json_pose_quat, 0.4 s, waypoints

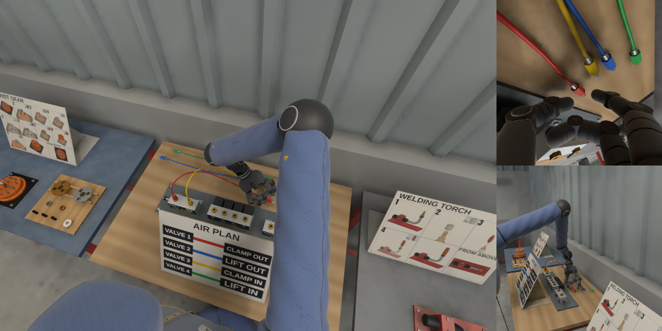R 686 -41 40, -3 -57 -82, 67 -62 41, 0, tips 0 -20 169, 15 30 178, -15 -25 119. Base. Camera 195 -134 1063, 52 19 -84, 33 -94 -1
{"arm": {"position": [0.686, -0.041, 0.040], "rotation": [0.275, 0.891, 0.340, -0.122], "gripper": 0.000, "thumb": [0.000, -0.020, 0.169], "index": [0.015, 0.030, 0.178], "middle": [-0.015, -0.025, 0.119]}, "base": [0.000, 0.000, 0.000]}

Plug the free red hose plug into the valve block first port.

{"arm": {"position": [0.685, -0.044, 0.020], "rotation": [0.274, 0.890, 0.344, -0.121], "gripper": 0.001, "thumb": [0.000, -0.021, 0.169]}}
